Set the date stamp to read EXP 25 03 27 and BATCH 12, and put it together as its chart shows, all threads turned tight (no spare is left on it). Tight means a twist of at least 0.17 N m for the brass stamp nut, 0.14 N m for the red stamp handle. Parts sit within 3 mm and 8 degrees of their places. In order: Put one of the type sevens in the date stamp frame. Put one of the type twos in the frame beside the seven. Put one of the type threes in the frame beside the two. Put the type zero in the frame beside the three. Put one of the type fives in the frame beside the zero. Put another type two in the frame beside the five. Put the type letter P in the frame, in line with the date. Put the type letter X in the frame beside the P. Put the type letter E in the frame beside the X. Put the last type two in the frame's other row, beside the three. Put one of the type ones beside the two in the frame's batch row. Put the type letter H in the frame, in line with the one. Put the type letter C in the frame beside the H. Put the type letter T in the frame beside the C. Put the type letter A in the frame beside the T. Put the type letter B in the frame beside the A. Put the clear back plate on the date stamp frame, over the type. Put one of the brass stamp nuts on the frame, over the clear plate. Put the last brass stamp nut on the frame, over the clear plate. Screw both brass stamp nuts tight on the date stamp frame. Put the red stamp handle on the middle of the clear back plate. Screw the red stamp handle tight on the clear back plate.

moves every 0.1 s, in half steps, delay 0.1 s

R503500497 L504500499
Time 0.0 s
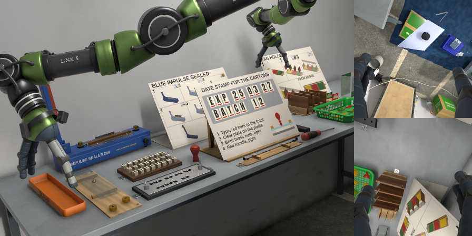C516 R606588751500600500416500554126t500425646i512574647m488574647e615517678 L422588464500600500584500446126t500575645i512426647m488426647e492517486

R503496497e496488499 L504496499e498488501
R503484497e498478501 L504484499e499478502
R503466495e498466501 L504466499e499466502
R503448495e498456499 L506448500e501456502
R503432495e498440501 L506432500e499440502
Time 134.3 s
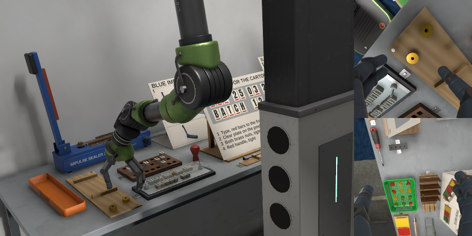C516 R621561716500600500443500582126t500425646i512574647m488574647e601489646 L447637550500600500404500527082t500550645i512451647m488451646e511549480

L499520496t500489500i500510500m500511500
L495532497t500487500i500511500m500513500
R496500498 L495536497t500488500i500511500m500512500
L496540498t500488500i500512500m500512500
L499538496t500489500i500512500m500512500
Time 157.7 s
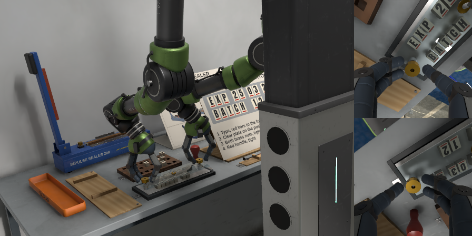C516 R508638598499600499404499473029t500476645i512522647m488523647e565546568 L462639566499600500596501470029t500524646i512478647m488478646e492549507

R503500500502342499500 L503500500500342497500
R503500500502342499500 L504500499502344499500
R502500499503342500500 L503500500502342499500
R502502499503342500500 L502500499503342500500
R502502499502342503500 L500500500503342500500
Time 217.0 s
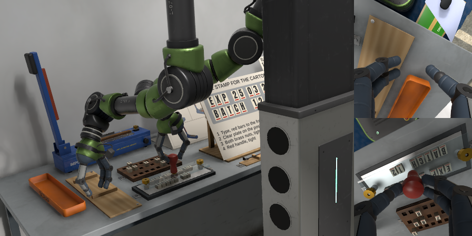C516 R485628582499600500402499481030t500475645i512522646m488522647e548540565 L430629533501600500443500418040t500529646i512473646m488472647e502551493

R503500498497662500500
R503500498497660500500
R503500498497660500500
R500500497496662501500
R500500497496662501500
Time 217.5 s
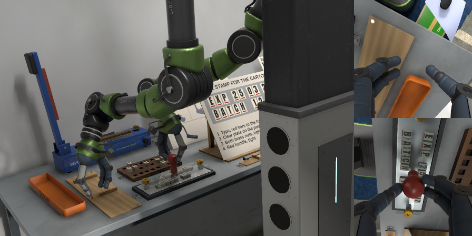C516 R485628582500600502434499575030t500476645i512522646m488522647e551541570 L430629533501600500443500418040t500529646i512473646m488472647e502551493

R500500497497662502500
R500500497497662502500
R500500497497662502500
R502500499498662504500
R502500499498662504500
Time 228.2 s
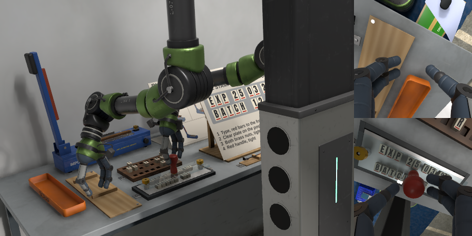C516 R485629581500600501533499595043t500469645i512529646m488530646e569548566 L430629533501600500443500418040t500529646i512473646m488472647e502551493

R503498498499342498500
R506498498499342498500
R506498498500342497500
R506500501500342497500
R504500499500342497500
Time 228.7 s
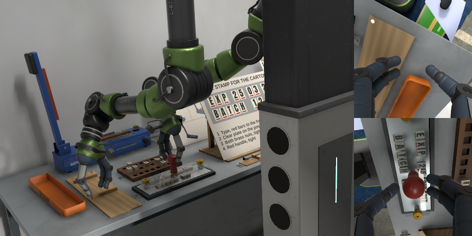C516 R485629581498600500436499576043t500469645i512529646m488530646e553542570 L430629533501600500443500418040t500529646i512473646m488472647e502551493

R503500500502342496500
R503500500502342496500
R504500502503342498500
R504500502502342499500
R506500501502342499500
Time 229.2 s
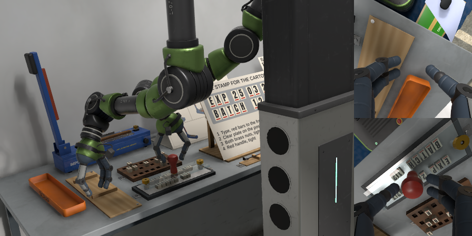C516 R485629582499600499401499484043t500469645i512529646m488530646e546539566 L430629533501600500443500418040t500529646i512473646m488472647e502551493

R504500502503342500500
R504500502503342500500
R504500502503342500500
R501500502504342502500
R501500502504342502500
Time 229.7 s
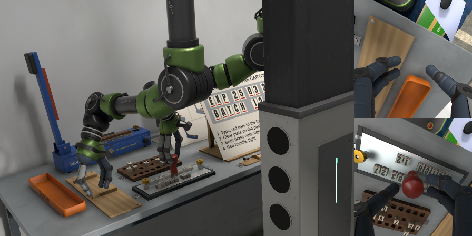C516 R485629582500600498463498407043t500469645i512529646m488530646e559545560 L430629533501600500443500418040t500529646i512473646m488472647e502551493

R500500500502342503500
R500500500502342503500
R500500500501348504500
R500500500501358504500
R500500500502374506500
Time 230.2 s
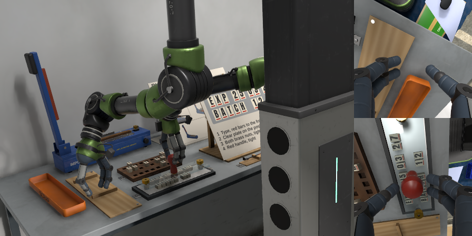C516 R485629582502600499560497420043t500469645i512529646m488530646e576549559 L430629533501600500443500418040t500529646i512473646m488472647e502551493

R498498501501412507500
R498498501502448506500
R498500501501478504500
hold
hold
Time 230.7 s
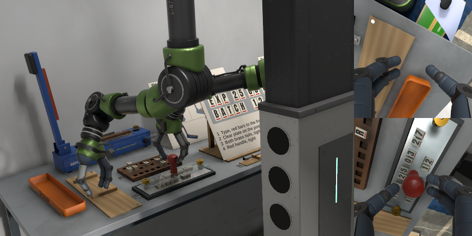C516 R485629582500600500590500457043t500469645i512529646m488530646e583550559 L430629533501600500443500418040t500529646i512473646m488472647e502551493

hold
Rt500503500i500496500m500496500
R502500499t500504500m500495500
Ri500495500
R502500499500506500500t500504500i500496500m500496500
R502502499500534500500t500504500i500496500m500496500
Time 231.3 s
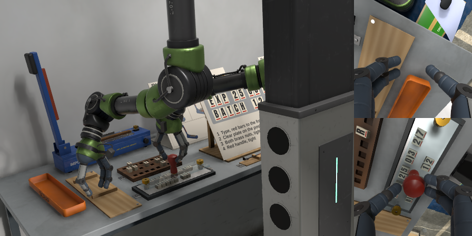C516 R485628582500600500590500457035t500473645i512525646m488525646e583550559 L430629533501600500443500418040t500529646i512473646m488472647e502551493

R503502500500570500500i500501500m500496500
R503502500500604500500t500501500i500499500m500499500
R503502500500630500500t500505499i500495499m500496499
R501502502502646499500t500509497i500492498m500495498
R501500502503656500500t500510497i500493498m500493498
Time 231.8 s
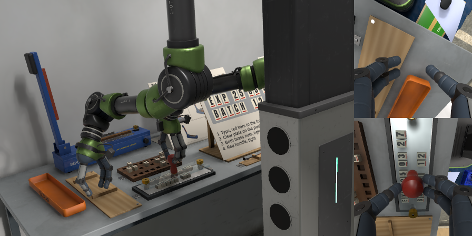C516 R485629582501600498556498417031t500474645i512523646m488523646e579550559 L430629533501600500443500418040t500529646i512473646m488472647e502551493

R501500502503660500500t500511497i500493498m500493498
R503500500503660500500t500512497i500492498m500492498
R503500500502660499500
R504500499500660497500
R504500499500660497500
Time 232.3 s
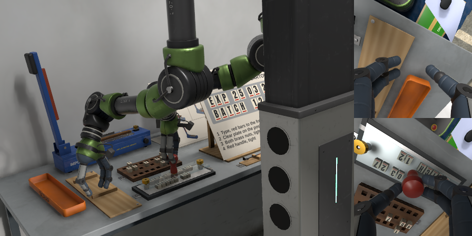C516 R485629582499600499458498409030t500475645i512522646m488522646e562546560 L430629533501600500443500418040t500529646i512473646m488472647e502551493

R504500499499660496500
R503500498499660496500
R503500498498660497500
R503500498499660498500
R503500498499660498500
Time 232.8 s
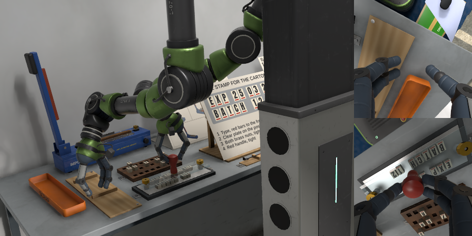C516 R485629582499600500400499492030t500475645i512522646m488522646e547539565 L430629533501600500443500418040t500529646i512473646m488472647e502551493

R503500498499660498500
R502500496498660497500
R502500496497660500500
R502500496497660500500
R503500498497660500500t500509497i500493498m500494498
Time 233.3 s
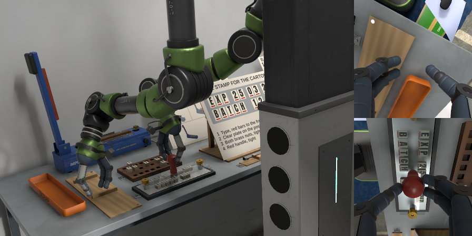C516 R485629582500600501443499582030t500476645i512523646m488522646e550540570 L430629533501600500443500418040t500529646i512473646m488472647e502551493

R502500499497660500500t500511497i500492498m500493498
R502500499497660500500m500492498
R502500499498660501500
R502500499498660501500
R502500499500660503500
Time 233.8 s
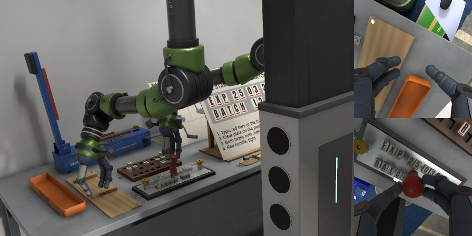C516 R485629582501600501542499591030t500475645i512523646m488522646e567547567 L430629533501600500443500418040t500529646i512473646m488472647e502551493

R500500500500656503500
R502502499500646503500
R502502499501632504500
R500500500501598504500
hold
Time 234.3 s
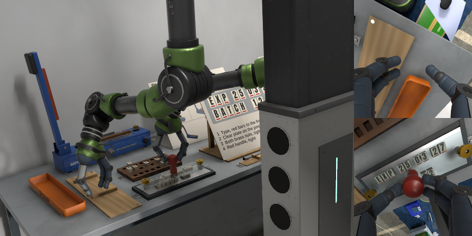C516 R485629582502600499599498516030t500475645i512522646m488522646e580550561 L430629533501600500443500418040t500529646i512473646m488472647e502551493

R500500500502528503500
Rt500508498i500494498m500495499
Rt500507498
hold
hold
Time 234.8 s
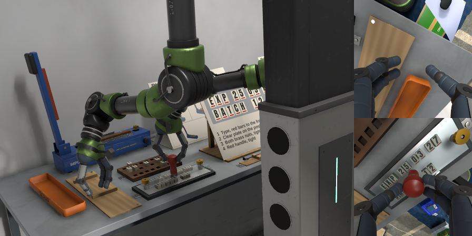C516 R485629582500600500600500498030t500476645i512523646m488522647e583550560 L430629533501600500443500418040t500529646i512473646m488472647e502551493

R502502499500496500500t500506498i500494498m500495498
R502502499500492500500t500502499i500498499m500498499
R502502499500488500500t500499500i500501500m500501500
R502502499500478500500t500498500i500502500m500502500
R503502500500448500500t500497500i500503500m500503500
R503502500500416500500t500496500i500504500m500504500
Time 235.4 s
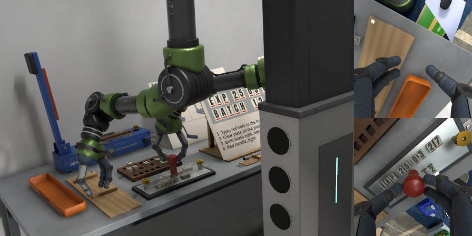C516 R485629582500600500600500503033t500475645i512525646m488524646e583550560 L430629533501600500443500418040t500529646i512473646m488472647e502551493

R503502498500384500500t500495500i500504500m500505500
R500502497498364501500
R498500497497350502500
R499498496497344502500t500500501
R500498497497342502500
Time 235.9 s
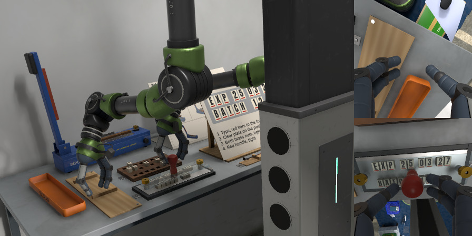C516 R485629582501600501575498567043t500469645i512530647m488529646e575549564 L430629533501600500443500418040t500529646i512473646m488472647e502551493

R503498498498342501500
R503498498497342500500
R504500499499342498500
R504500499498342497500
R504500499500342497500
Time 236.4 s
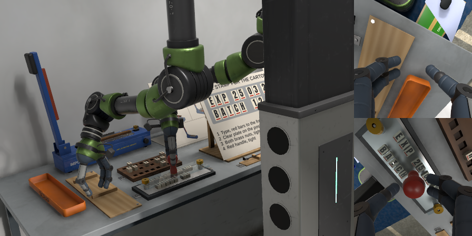C516 R485629581499600501481499598043t500469646i512530647m488530646e559544570 L430629533501600500443500418040t500529646i512473646m488472647e502551493

R504498499500342497500
R504498499500342497500
R504498499502342496500
R504500502503342498500
R506500501503342498500
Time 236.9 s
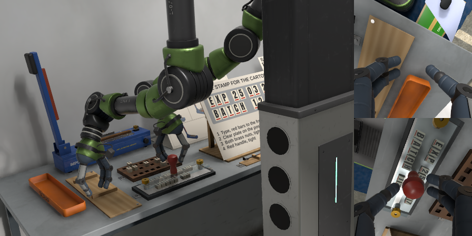C516 R485629582498600499406499534043t500469646i512530647m488530646e546539569 L430629533501600500443500418040t500529646i512473646m488472647e502551493

R504500502502342499500
R504500502502342499500
R502500503503342500500
R504500502504342499500
R504500502504342499500
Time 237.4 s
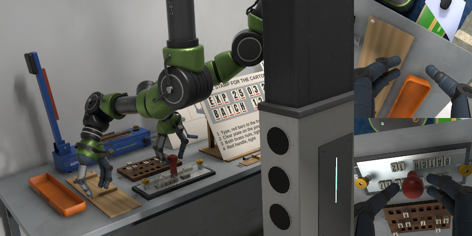C516 R485629582499600498422498437043t500469646i512530647m488530646e552542562 L430629533501600500443500418040t500529646i512473646m488472647e502551493

R503500500504370499500
R503500500504414502500
hold
hold
hold
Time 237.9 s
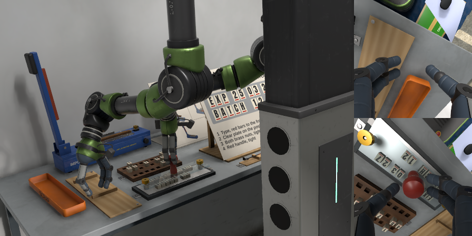C516 R485629582500600500487500401043t500469646i512530647m488530646e565547559 L430629533501600500443500418040t500529646i512473646m488472647e502551493

hold
R502500499500500500500t500501500i500499500m500499500
R500500500t500506500i500495500m500495500
hold
Rt500506500i500495500m500495500
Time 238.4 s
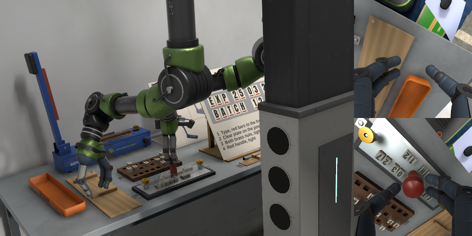C516 R485629582500600500489500401037t500473646i512527647m488527646e566547559 L430629533501600500443500418040t500529646i512473646m488472647e502551493

R501502502500506500500t500506500i500495500m500495500
R503502500500538500500t500500499i500495500m500495500
R502502499500574500500t500503499i500498500m500499500
R503502498500606500500t500509497i500495498m500495498
R502502499500622500500t500514496i500492498m500492498
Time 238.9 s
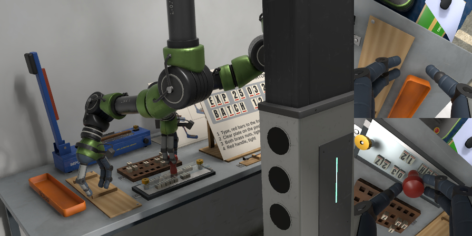C516 R485629582500600500469500405032t500475646i512524647m488524647e563546560 L430629533501600500443500418040t500529646i512473646m488472647e502551493

R503502500500628500500t500515495i500491497m500491497
R502500499499630498500
R503500498499630498500
R503500498499630498500
R503500498500630497500
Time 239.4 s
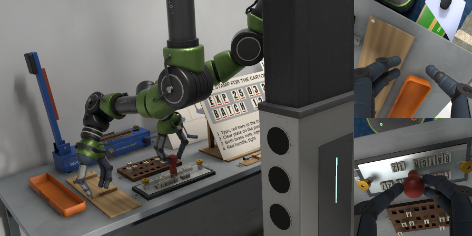C516 R485629582499600500409499458029t500477645i512523646m488523646e550541563 L430629533501600500443500418040t500529646i512473646m488472647e502551493

R503500498499624498500
R502500499499594498500
hold
R502500499499526498500
hold
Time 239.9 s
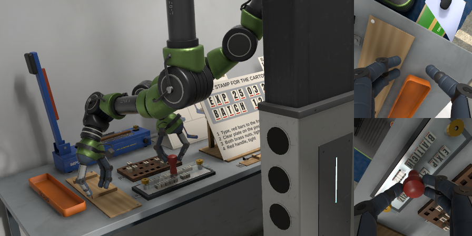C516 R485629582500600500402500521029t500477645i512523646m488523646e545538568 L430629533501600500443500418040t500529646i512473646m488472647e502551493

hold
hold
R503500500500520500500t500515496i500489497m500488497
R502500499500540500500t500516495i500488496m500487496
R502502499500558500500i500487496
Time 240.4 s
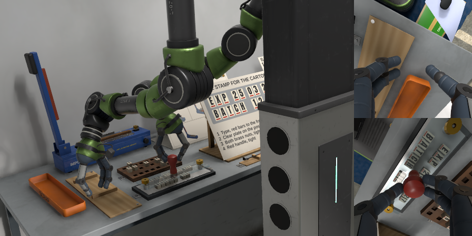C516 R485629582500600500404500527029t500477645i512523646m488523646e545538568 L430629533501600500443500418040t500529646i512473646m488472647e502551493

R502502499500566500500t500516494
R502502499500570500500
R502502499498570501500
R502500499498572501500
R502500499498570501500
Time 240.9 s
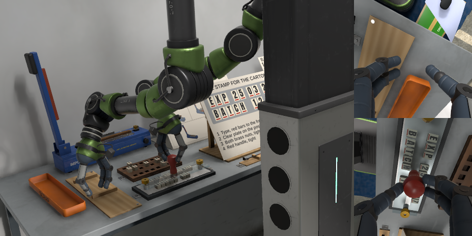C516 R485629581500600500424500565029t500477645i512523646m488523646e547539570 L430629533501600500443500418040t500529646i512473646m488472647e502551493

R502500499500570500500
R502502499500570500500
R502502499500570500500
R502500499500572500500
R503500500500572500500
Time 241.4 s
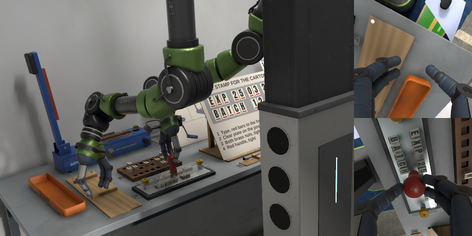C516 R485629581500600500461500592029t500478645i512523646m488523646e553542571 L430629533501600500443500418040t500529646i512473646m488472647e502551493

R503500500500572500500
R503502500498570501500
R503502500498568501500
R502502499500484500500
hold
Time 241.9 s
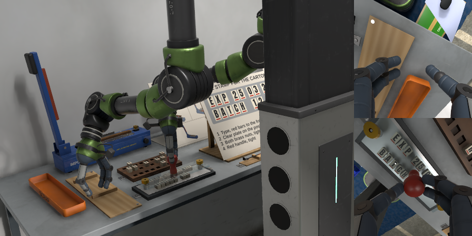C516 R485628581500600500505500600027t500478644i512522646m488523646e561545569 L430629533501600500443500418040t500529646i512473646m488472647e502551493

hold
R503504500500480500500
hold
R503504500500504500500
R502504499500526500500
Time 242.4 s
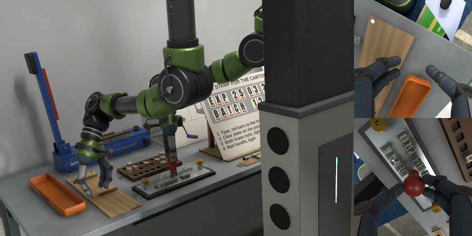C516 R485628581501600500487500599027t500479644i512523646m488522646e559544570 L430629533501600500443500418040t500529646i512473646m488472647e502551493

R502504499500538500500
R502504499500532500500
hold
hold
hold
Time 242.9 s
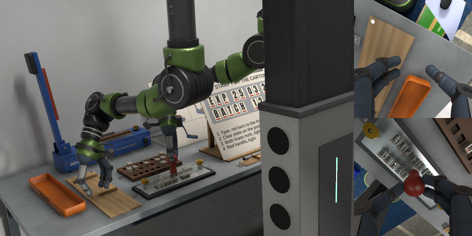C516 R485628581501600500503500600026t500479644i512522646m488522646e561545569 L430629533501600500443500418040t500529646i512473646m488472647e502551493

Rt500514496m500488496
hold
R503506500500510500500
R503506500501530502500
R503506500501540502500
R504506499500534500500
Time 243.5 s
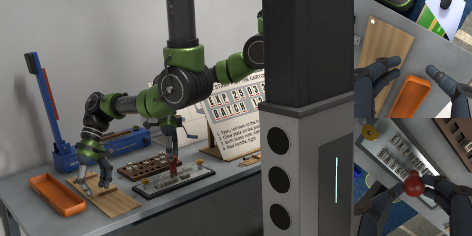C516 R485628581501600500508500600026t500479644i512521646m488522646e562545569 L430629533501600500443500418040t500529646i512473646m488472647e502551493

R504506499500522500500
hold
hold
hold
hold
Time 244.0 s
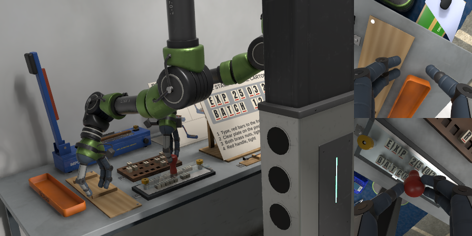C516 R484628581500600500523500597026t500479645i512521646m488523646e565546568 L430629533501600500443500418040t500529646i512473646m488472647e502551493

R502502499500500500500
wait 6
Rm500486496
Rt500510497i500492497m500489497
Rt500503499i500497499m500496499
Rt500499500i500501500m500501500
Rt500498500i500502500m500502500
Rt500497500i500503500m500503500
Rt500496500i500504500m500504500
Rt500487500i500514500m500512500
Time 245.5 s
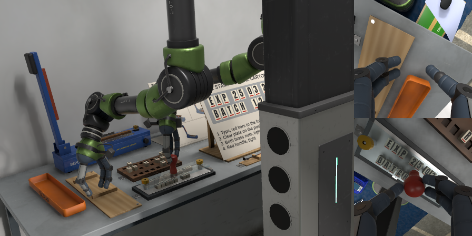C516 R484628581501600500523500597032t500475645i512524646m488526646e565546568 L430629533501600500443500418040t500529646i512473646m488472647e502551493

R503500500t500486500i500514500
hold
Rt500495501i500504501
R502498499
R502486499
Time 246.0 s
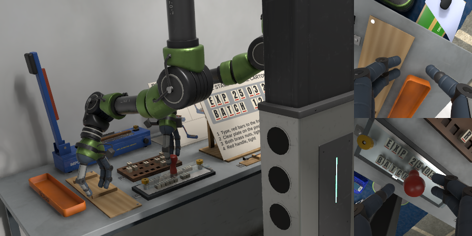C516 R485628581500600500523500597059t500461645i512538646m488537646e565546568 L430629533501600500443500418040t500529646i512473646m488472647e502551493

R504468499
R507442499
R513420497m500501501
R531412494
R550414489
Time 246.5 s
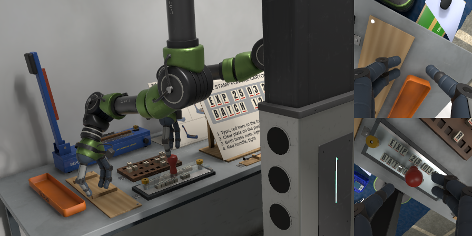C516 R485619581500600500523500597060t500461646i512538647m488538647e567547567 L430629533501600500443500418040t500529646i512473646m488472647e502551493

R561432488
R561450488
R547472491
hold
hold
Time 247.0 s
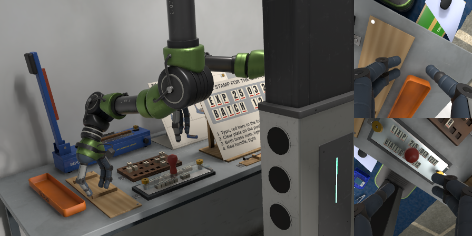C516 R495608579500600500523500597060t500461646i512538647m488538647e578550563 L430629533501600500443500418040t500529646i512473646m488472647e502551493

hold
hold
hold
hold
hold
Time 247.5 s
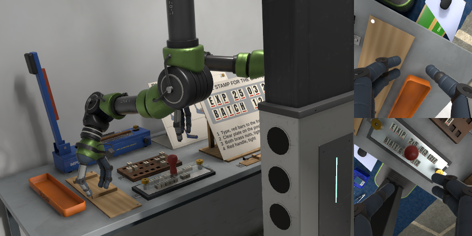C516 R495607579500600500523500597060t500461646i512538647m488538647e579550563 L430629533501600500443500418040t500529646i512473646m488472647e502551493

hold
R504502499
hold
hold
hold
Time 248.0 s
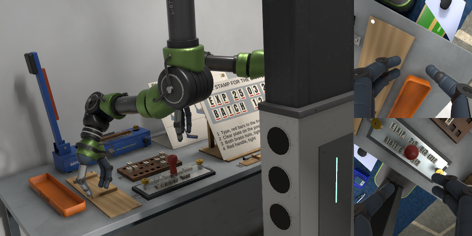C516 R496607579500600500523500597060t500461646i512538647m488538647e579550563 L430629533501600500443500418040t500529646i512473646m488472647e502551493

done
